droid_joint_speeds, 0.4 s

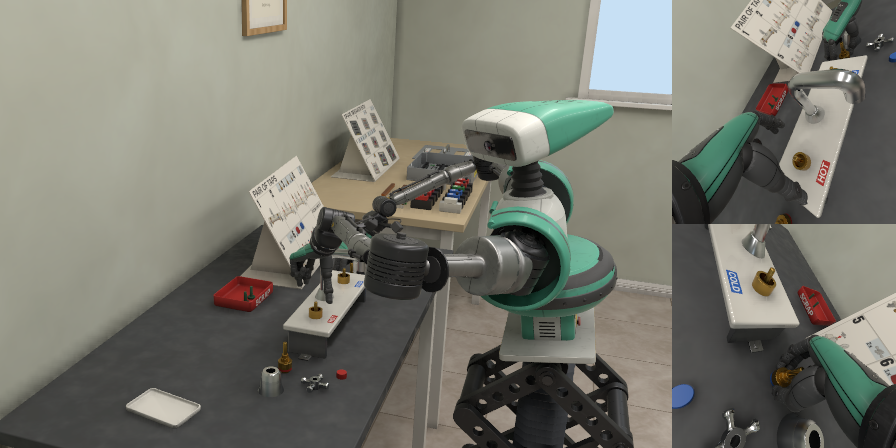R joints 117 68 -127 108 99 -32 -13, 508 -238 21, 0 0 -100, 71 71 0, 22, tips 14 28 124, 24 65 125, 6 64 125, -10 43 56, -22 42 51. L joints 119 56 -109 118 84 -49 26, 492 103 138, -1 0 -100, -77 64 1, 96, tips 15 12 123, 23 -105 124, 6 -103 125, -10 -41 65, -22 -39 60. Torso joints 216. Base. Camera -2 1510 812, 29 -90 -33, -95 -31 2

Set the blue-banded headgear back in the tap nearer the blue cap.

[0.00, 0.00, 0.00, 0.00, 0.00, 0.00, 0.00, 0.93, 0.000, 0.000, 0.000, 0.000, 0.000, 0.000, 0.000, 0.000, 0.000, 0.000, 0.000, 0.000, 0.000, 0.000, 0.000, 0.03, 0.08, 0.05, -0.02, 0.13, -0.06, -0.16, 0.19, 0.000, -0.034, 0.002, 0.000, 0.041, 0.000, -0.001, 0.034, 0.000, 0.000, 0.000, 0.000, 0.000, 0.000, 0.000, 0.000, 0.000, 0.000, 0.000]
